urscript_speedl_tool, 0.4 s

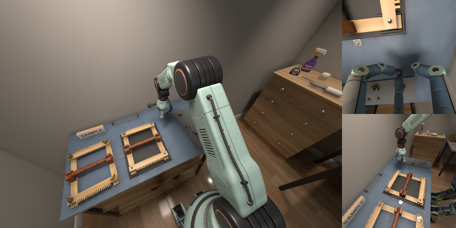R -46 621 554, 1 100 0, 19 0 98, 16, tips 0 -16 133, 13 7 133, -14 8 133. Base. Camera 710, 0 74 67, 100 0 0

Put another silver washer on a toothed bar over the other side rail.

speedl(in_tool([0.153, -0.130, 0.010, 0.00, 0.00, 0.00]), a=5)
rq_move(254)
set_thumb([0.000, 0.000, 0.000])
set_index([0.000, 0.000, 0.000])
set_middle([0.000, 0.000, 0.000])
set_base([0.000, 0.000, 0.000])
